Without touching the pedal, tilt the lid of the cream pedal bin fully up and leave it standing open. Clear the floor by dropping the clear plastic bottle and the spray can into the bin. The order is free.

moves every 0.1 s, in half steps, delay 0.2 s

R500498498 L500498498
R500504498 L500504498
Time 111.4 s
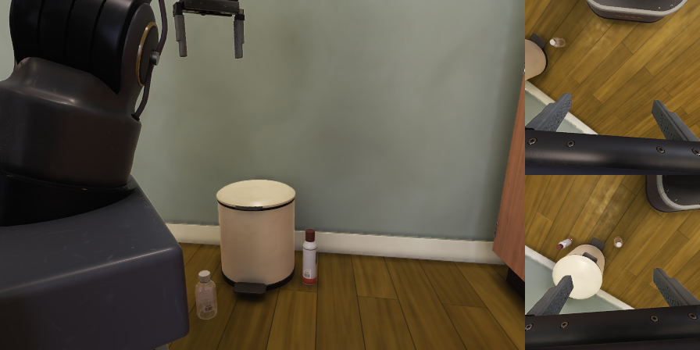C514 R475482426500600500413500451110e482404350 L379475406500600500413500451110e361410331

R500516498e500518500 L500518498e500518500
R500534498e500536500 L500534498e500536500
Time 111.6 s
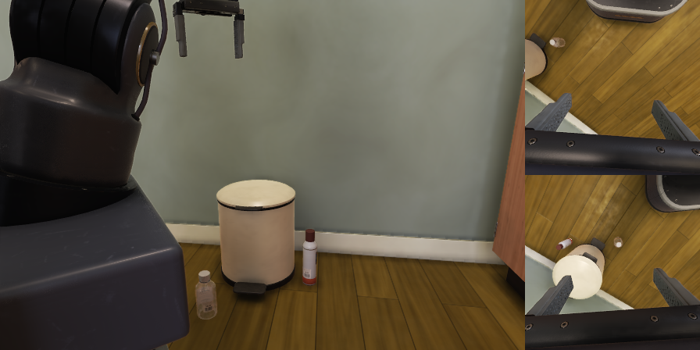C514 R475482426500600500413500451110e482404350 L379475406500600500413500451110e361410331

R500546498e500546502 L500548498e500546500
R500550498e500544502 L500550498e500544500
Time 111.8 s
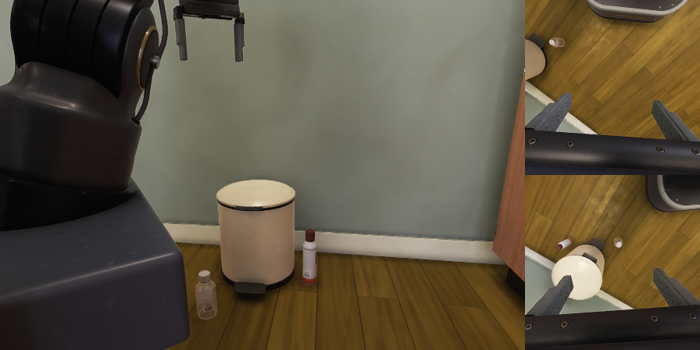C514 R475485426500600500413500451110e482405350 L379478406500600500413500451110e361411331

R500548498e500544502 L500548498e500544500
R500542498e500542500 L500540498e500544500
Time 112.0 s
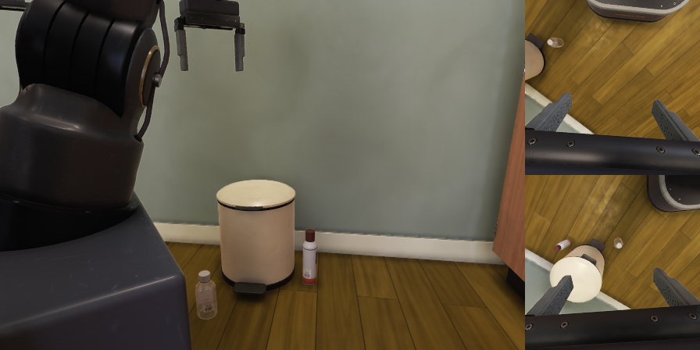C514 R475490426500600500413500451110e482410350 L379483406500600500413500451110e361416331

R500536498e500542500 L500536498e500542500
R500526498e500540498 L500526498e500540498
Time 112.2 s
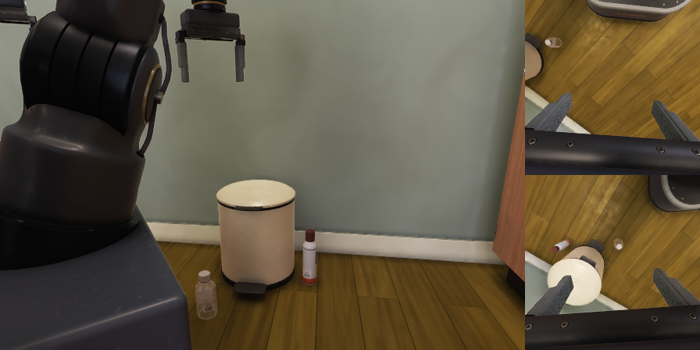C514 R475495426500600500413500451110e482415351 L379488406500600500413500451110e361420331

Re500524498 Le500524500
hold
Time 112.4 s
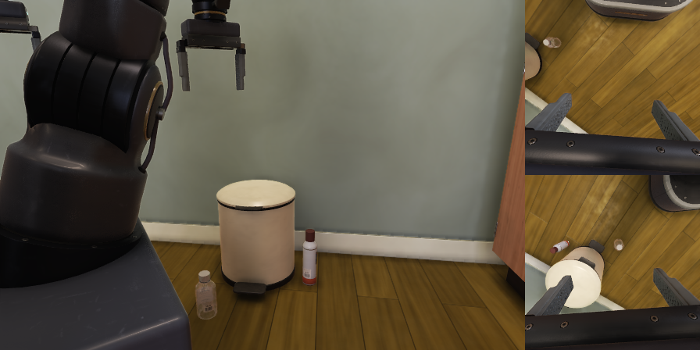C514 R475500426500600500413500451110e482421350 L379493406500600500413500451110e361427331

R498496500
hold
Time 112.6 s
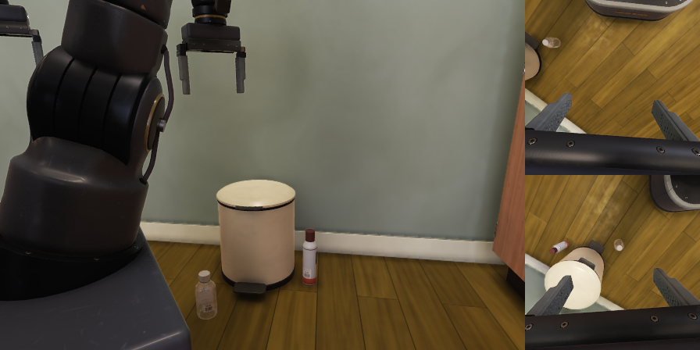C514 R475500426500600500413500451110e482423350 L379493406500600500413500451110e361428331

hold
R502514502504502501500
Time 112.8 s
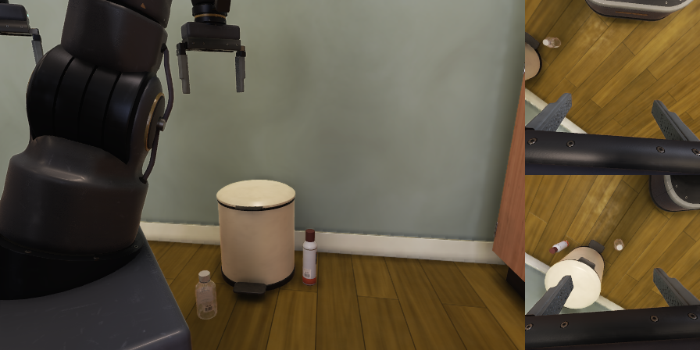C514 R475500426500600500413500451110e482422350 L379493406500600500413500451110e361428331

R505532505508504503480
R509556509515506504500
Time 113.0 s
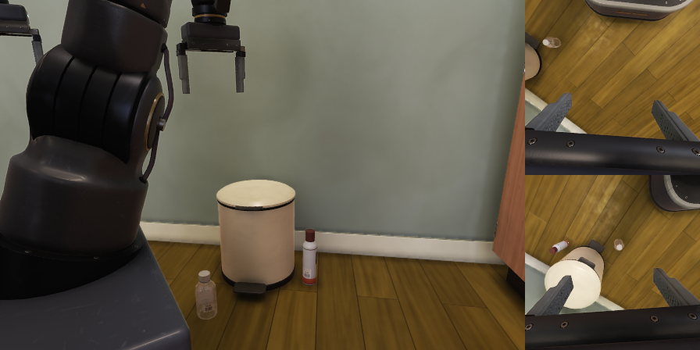C514 R475500426500600500413500451110e482422350 L379493406500600500413500451110e361428331

R512574512521508505460
R512590514529512508460
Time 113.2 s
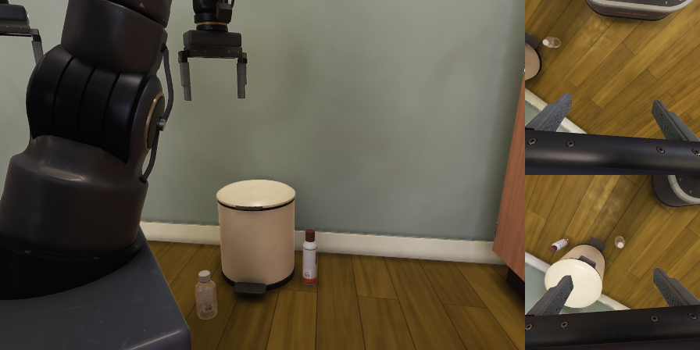C514 R476505427499600504412501453110e482422350 L379493406500600500413500451110e361428331

R513596518534514509460
R515596518534514511460
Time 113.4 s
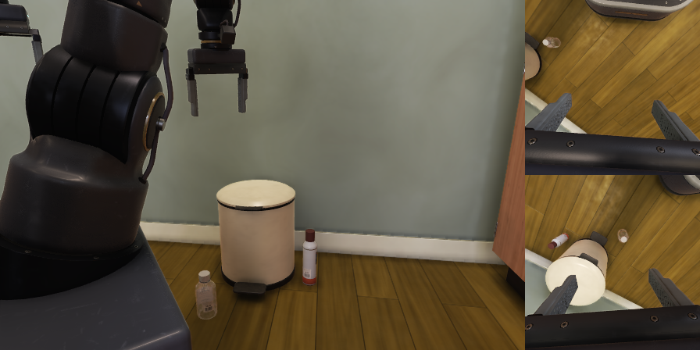C514 R477513429497599512410503456090e482422350 L379493406500600500413500451110e361428331

R515588518534512511460
R512568512527510508465
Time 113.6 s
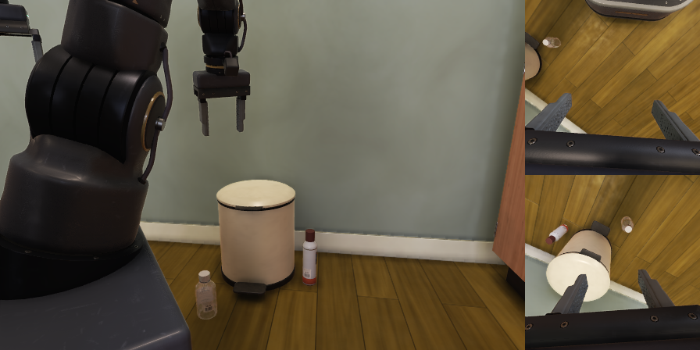C514 R478524431494597524408504461062e481422351 L379493406500600500413500451110e361428331

R509548509521508505500
R505534507517506504500
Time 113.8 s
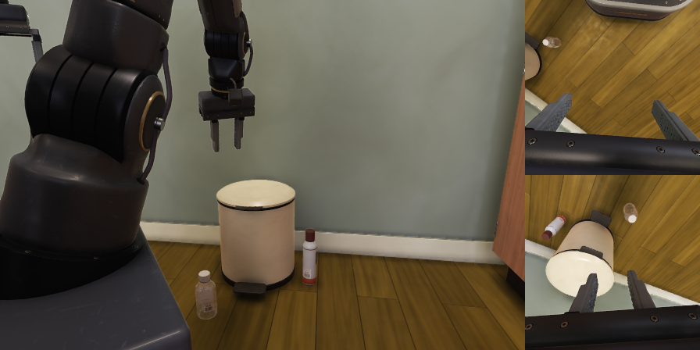C514 R480533432492593536406505465033e481423355 L379493406500600500413500451110e361428331

R505534505515506504500
R507530505512506502500e523514523
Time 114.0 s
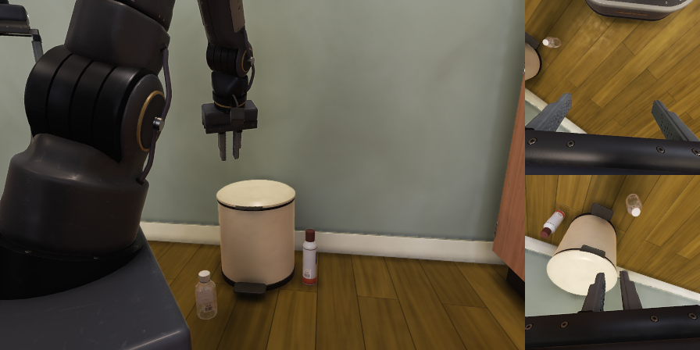C514 R481538433491590542405505468019e481424359 L379493406500600500413500451110e361428331

R506516501e523512509
Re518506499
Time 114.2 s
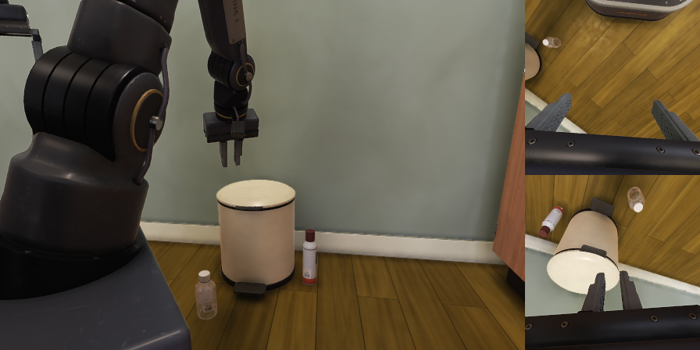C514 R481541434491588546405506471019e482425362 L379493406500600500413500451110e361428331

hold
hold
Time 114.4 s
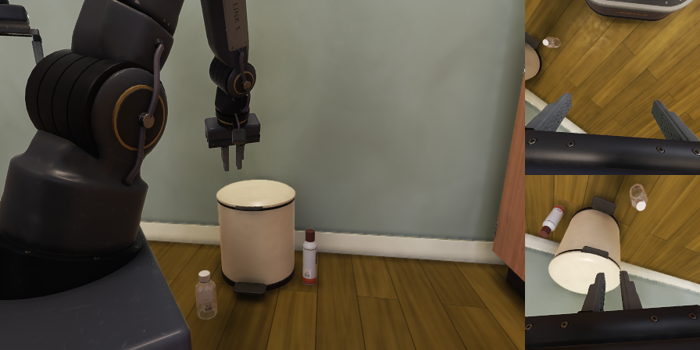C514 R482543434491587548404506472019e485426363 L379493406500600500413500451110e361428331

R498498500500500502500e511504494
Re517506494
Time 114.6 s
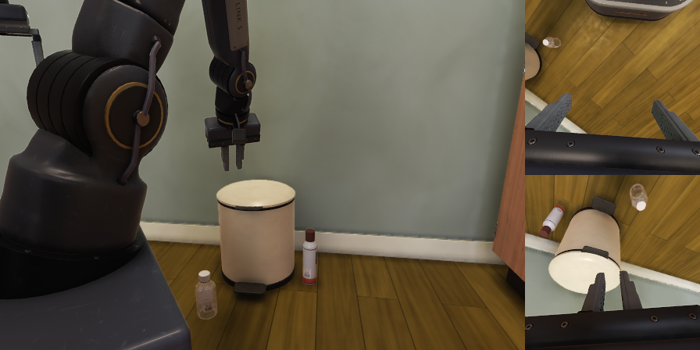C514 R482543434491587548404506472019e486426363 L379493406500600500413500451110e361428331

hold
Re510502497
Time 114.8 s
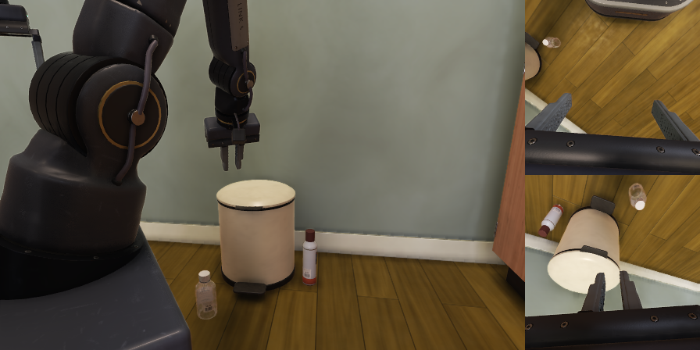C514 R482543434491587548404506472019e487427362 L379493406500600500413500451110e361428331

R500500498502500500481
R505526503510504503500
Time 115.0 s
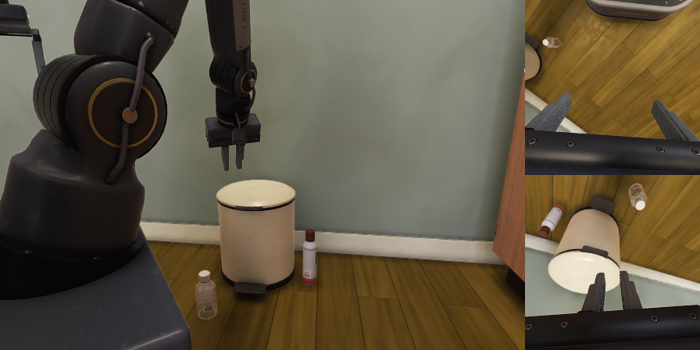C514 R482543434491587548404505472019e488427362 L379493406500600500413500451110e361428331

R510560511523510507500e599562527
R516582514532514510500 L500500500
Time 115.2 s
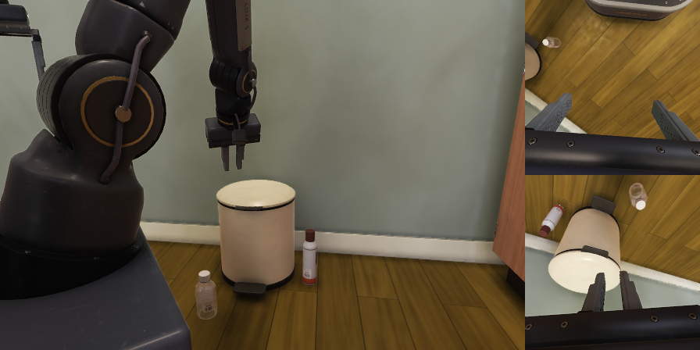C514 R482543434491587549404506472019e489427361 L379493406500600500413500451110e361428331

R512584516536514511500
R516590514536514511500
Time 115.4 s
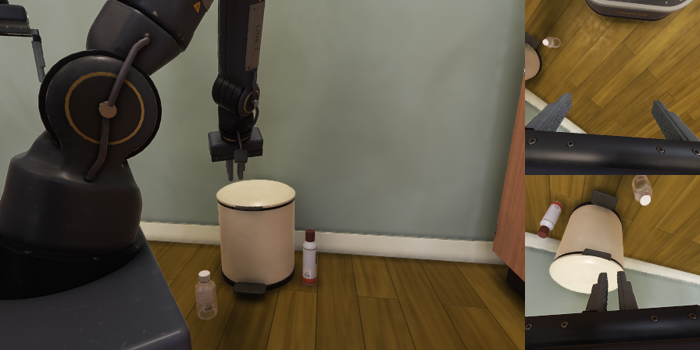C514 R483551436491582557403505476005e498433364 L379493406500600500413500451110e361428331

R516594514536514511500
R517590518531514508500
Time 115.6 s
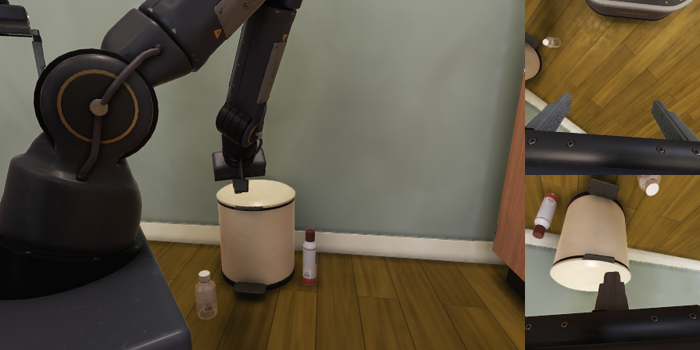C514 R485560438491573568402504482000e513446367 L379493407500600500413500451110e361428331

R513582518525512507500e565666489
R509564519519508505500e540628486
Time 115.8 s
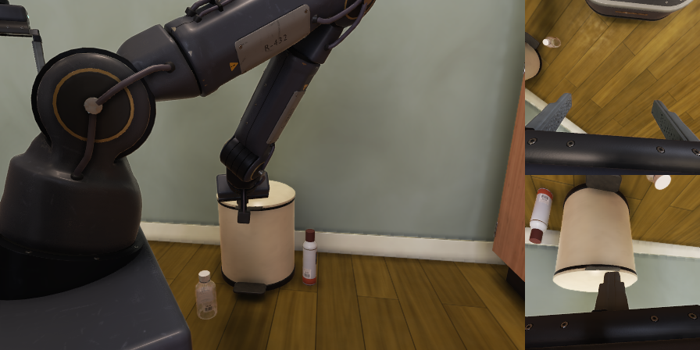C514 R487570439492564577401502487000e526464368 L379493407500600500413500451110e361428331

R505540520513504504500
R500518516506502503500
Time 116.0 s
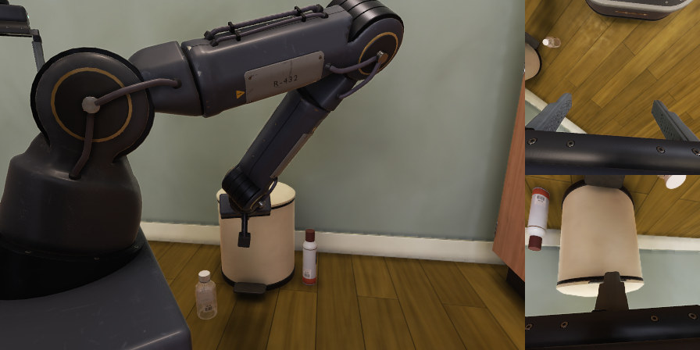C514 R488578442494557582400501492000e533482367 L379493407500600500413500451110e361428331

hold
R500498500
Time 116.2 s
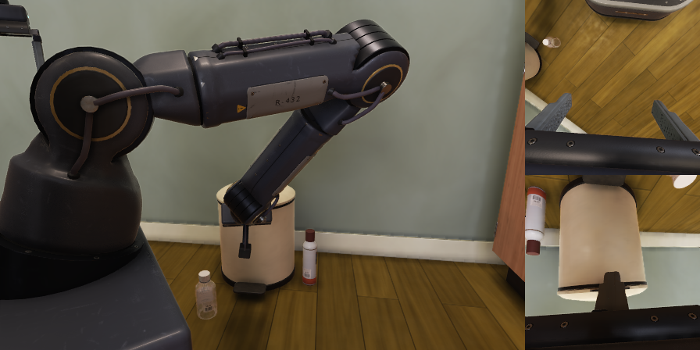C514 R489582444494554584400500493000e536491366 L379493407500600500413500451110e360428331

hold
hold
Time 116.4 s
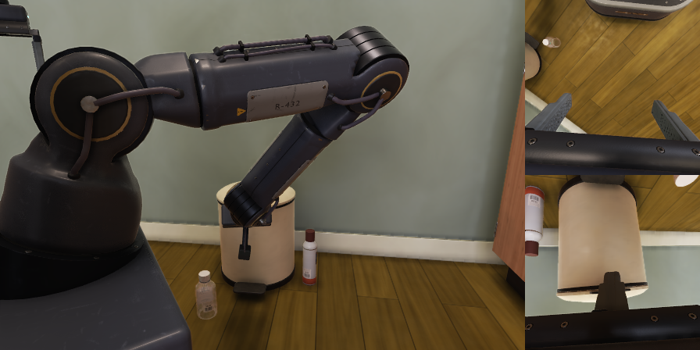C514 R488582444494553585400500493000e536493367 L379493407500600500413500451110e360428331

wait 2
R500496500
hold
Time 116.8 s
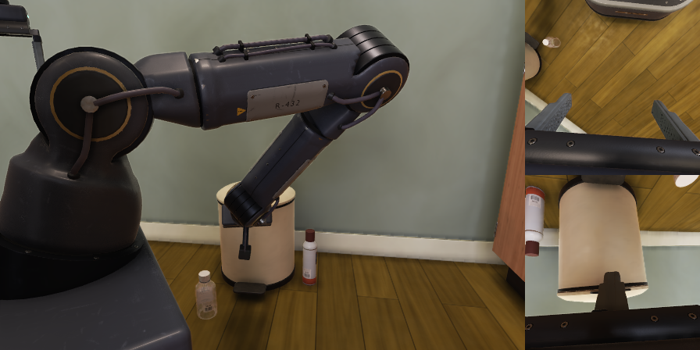C514 R489582444494553584400500493000e536493366 L379493407500600500413500451110e361428331

hold
R498498498
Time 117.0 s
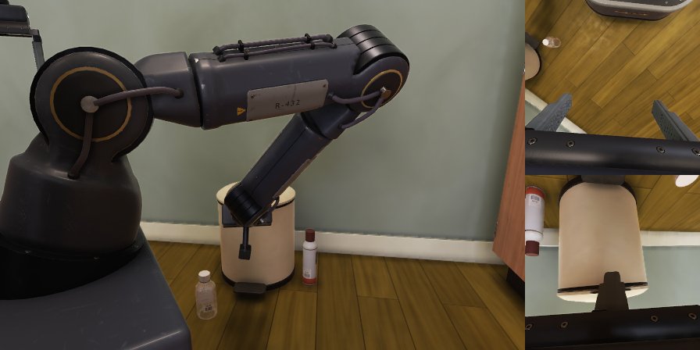C514 R489582444494553584400500493000e536492366 L379493407500600500413500451110e361428331

hold
R501498504
R505500520
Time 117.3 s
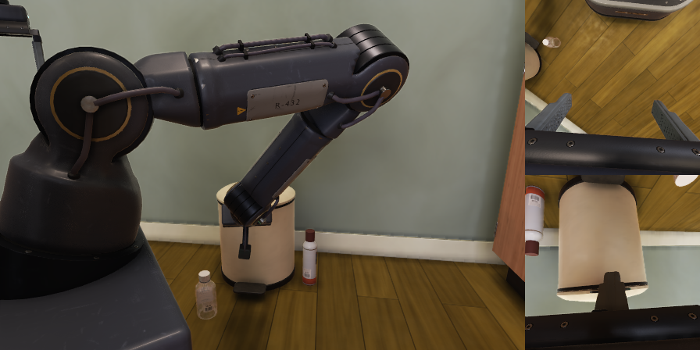C514 R488582444494553584400500493000e536492366 L379493407500600500413500451110e361428331

R505500536
R504502544
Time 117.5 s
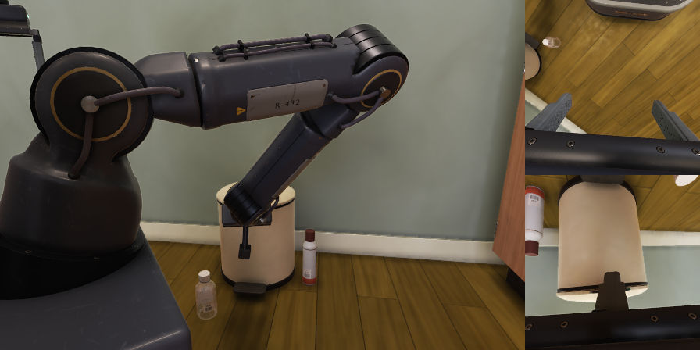C514 R489582445494553584400499493000e536492367 L379493407500600500413500451110e361428331

R504502544
R501502536
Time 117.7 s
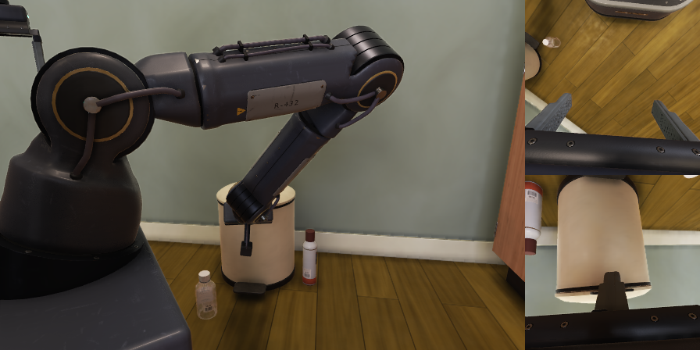C514 R489582449494553584400500493000e535493369 L379493407500600500413500451110e361428331

R500500528
R499490518
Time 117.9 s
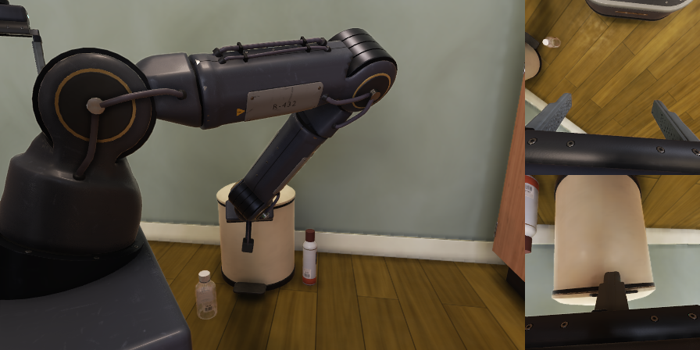C514 R490583454494553584400499493000e534493372 L379493407500600500413500451110e361428331

R499474510
R499454504502500498500
